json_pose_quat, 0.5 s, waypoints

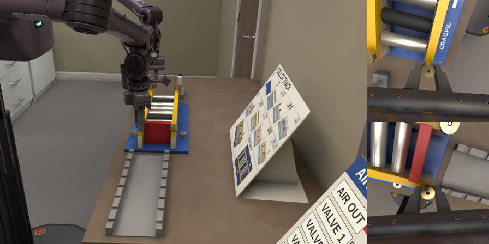R 429 -57 81, 0 0 -100, 35 -94 0, 25. L 430 340 81, 0 0 -100, -99 -13 0, 25. Base. Camera 565 -1103 573, 0 91 -42, 100 1 3
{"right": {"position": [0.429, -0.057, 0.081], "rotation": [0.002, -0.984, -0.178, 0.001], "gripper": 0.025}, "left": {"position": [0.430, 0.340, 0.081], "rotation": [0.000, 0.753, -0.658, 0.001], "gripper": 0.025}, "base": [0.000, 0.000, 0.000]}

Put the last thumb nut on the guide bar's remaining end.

{"right": {"position": [0.430, -0.057, 0.080], "rotation": [0.002, -0.998, -0.057, 0.001], "gripper": 0.000}, "left": {"position": [0.431, 0.340, 0.080], "rotation": [0.001, 0.667, -0.745, 0.000], "gripper": 0.000}}
